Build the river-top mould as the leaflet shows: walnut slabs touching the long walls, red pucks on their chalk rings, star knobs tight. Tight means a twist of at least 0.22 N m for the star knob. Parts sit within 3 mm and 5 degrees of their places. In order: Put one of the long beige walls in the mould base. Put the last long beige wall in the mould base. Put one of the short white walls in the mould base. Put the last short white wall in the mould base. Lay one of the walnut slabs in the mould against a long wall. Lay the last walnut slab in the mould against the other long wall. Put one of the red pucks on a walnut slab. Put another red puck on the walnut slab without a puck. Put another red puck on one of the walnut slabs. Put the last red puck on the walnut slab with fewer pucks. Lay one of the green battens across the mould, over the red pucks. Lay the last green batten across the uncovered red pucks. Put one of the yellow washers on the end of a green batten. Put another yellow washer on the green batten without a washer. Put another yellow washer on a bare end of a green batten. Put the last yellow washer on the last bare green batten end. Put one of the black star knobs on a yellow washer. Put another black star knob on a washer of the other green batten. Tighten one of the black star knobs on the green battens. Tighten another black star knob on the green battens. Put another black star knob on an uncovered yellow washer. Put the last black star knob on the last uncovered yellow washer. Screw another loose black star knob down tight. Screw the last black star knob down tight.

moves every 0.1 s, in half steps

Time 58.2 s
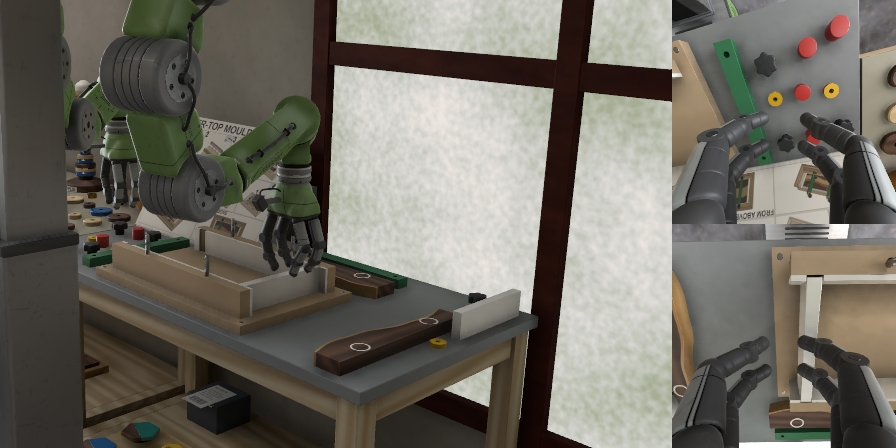C514 R484619625500600501426499567031t519477647i518523647m482523647r482477647e447571558 L385615723501600500447501585034t518525646i518475647m482475647r482525647e378563647

hold
hold
R517500499
R544502497
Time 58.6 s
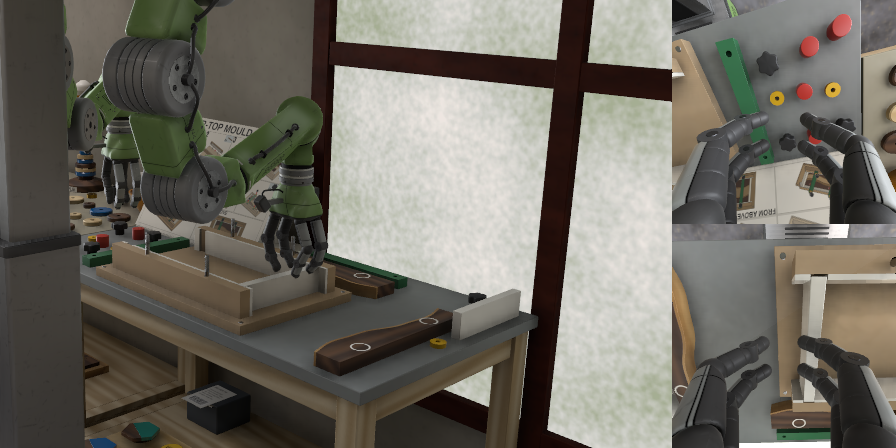C514 R486619624500600501426499567031t519477647i518523647m482523647r482477647e448571558 L385615723501600500447501585034t518525646i518475647m482475647r482525647e378563647

R574506495
R596508492
R615510490
R626508490
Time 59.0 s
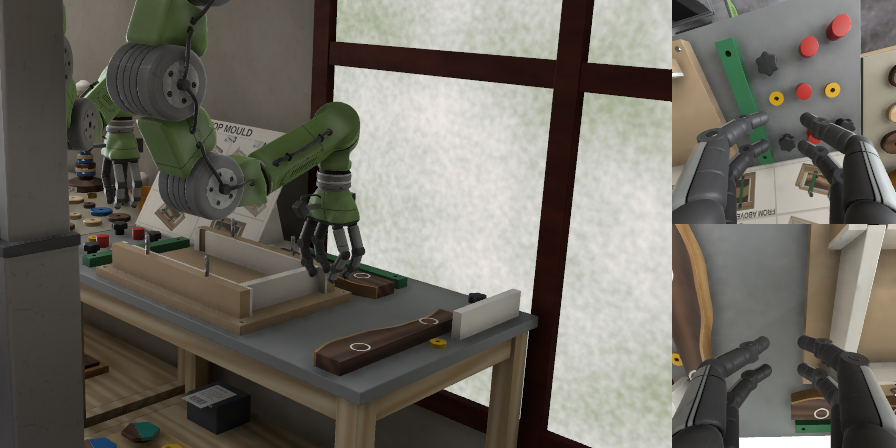C514 R504621623499600501426499567031t519477647i518523647m482523647r482477647e454571566 L385615723501600500447501585034t518525646i518475647m482475647r482525647e378563647

R631508491499502498500
R632508490
R632510490
R632508490
